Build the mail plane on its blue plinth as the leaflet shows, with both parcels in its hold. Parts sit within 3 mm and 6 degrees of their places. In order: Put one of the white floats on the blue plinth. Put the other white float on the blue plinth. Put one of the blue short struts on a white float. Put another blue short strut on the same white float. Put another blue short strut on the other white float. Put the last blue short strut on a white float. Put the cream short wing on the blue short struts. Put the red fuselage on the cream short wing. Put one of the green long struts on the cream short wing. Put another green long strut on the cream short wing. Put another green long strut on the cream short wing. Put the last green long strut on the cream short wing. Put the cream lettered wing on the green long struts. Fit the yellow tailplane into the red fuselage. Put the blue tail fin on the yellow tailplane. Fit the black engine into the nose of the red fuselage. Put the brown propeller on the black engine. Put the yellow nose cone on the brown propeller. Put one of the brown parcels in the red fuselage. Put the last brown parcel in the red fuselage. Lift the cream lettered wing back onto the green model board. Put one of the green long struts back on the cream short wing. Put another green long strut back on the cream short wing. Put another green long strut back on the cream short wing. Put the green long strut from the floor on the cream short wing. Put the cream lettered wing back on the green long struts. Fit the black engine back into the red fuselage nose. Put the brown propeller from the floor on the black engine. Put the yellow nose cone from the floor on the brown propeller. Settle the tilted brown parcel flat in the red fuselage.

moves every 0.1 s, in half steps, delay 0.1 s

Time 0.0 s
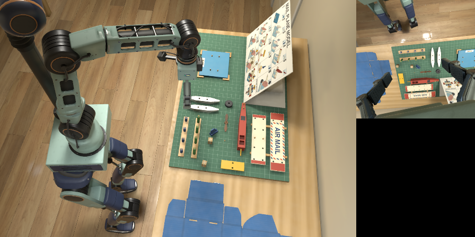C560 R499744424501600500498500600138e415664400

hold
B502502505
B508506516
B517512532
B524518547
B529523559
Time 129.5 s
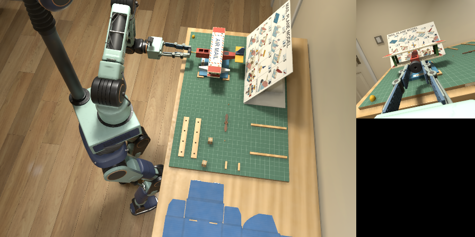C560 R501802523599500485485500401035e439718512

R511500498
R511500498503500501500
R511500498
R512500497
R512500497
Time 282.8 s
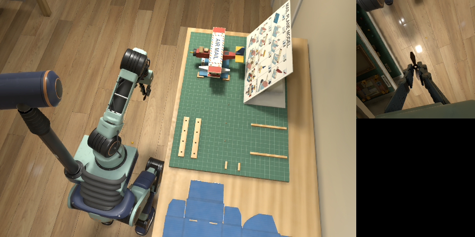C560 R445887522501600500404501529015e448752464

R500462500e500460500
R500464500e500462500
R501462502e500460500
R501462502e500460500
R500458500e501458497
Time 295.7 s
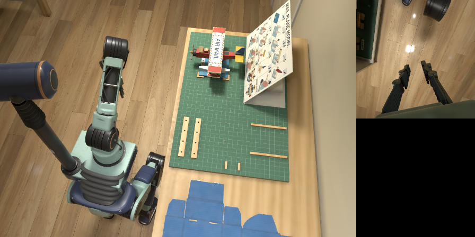C560 R405886514500600501409500459036e431742472

R500538500e500540500
R500538500e500540500
R500540500e500540500
R500540500e500540500
R500540500e500540500
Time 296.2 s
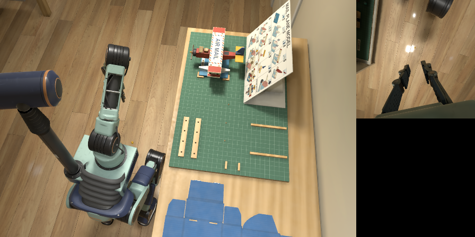C560 R405897514500600501409500459036e431753472

R500538500e500540500
R500540500e500540500
R500540500e500540500
R500540500e500540500
R500540500e500540500
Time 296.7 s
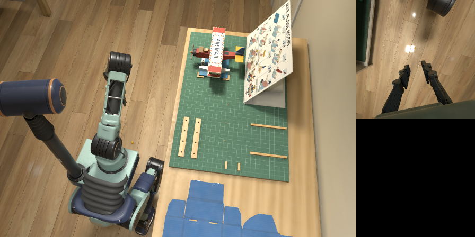C560 R405908514500600501409500459036e431764472

R500540500e500540500
R500538500e499538498
R500538500e500540500
R500540500e500540500
R500536500e501538497
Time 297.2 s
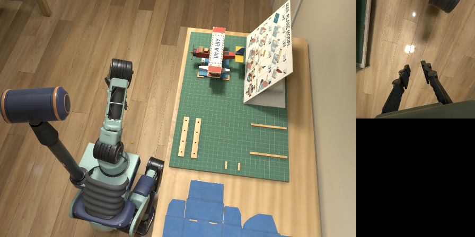C560 R405920514500600501409500459036e431777472

R500528500e502534492
R500520500e501524495
R500514500e502516499
Re501508502
hold
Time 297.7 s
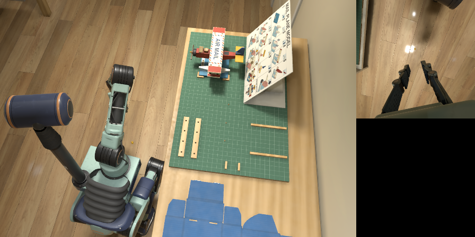C560 R405925514500600501409500459036e431783471

hold
hold
R500526500
R500554500500498500500
R502576499
R503586501
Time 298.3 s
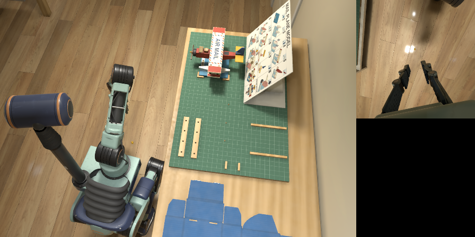C560 R406931514500600500409500459036e430787475

R502598499
R502610499
R503616501
R503620501
R502628499
